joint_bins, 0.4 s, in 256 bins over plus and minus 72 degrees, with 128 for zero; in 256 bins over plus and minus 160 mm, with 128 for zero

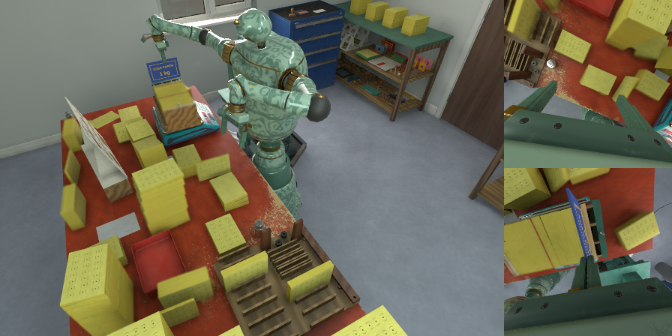R joints 114 101 -85 87 146 -150 61, 267 -653 402, 0 0 -100, -25 -97 0, 2. L joints 122 60 -99 126 130 -106 100, 407 246 412, 24 0 -97, 1 -100 0, 110. Torso joints 388. Base. Camera 927 1085 1156, -43 -59 -68, -79 62 -4

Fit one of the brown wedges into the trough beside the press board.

125 129 128 126 123 134 121 0 128 128 128 128 128 128 128 255 128 128 128 128
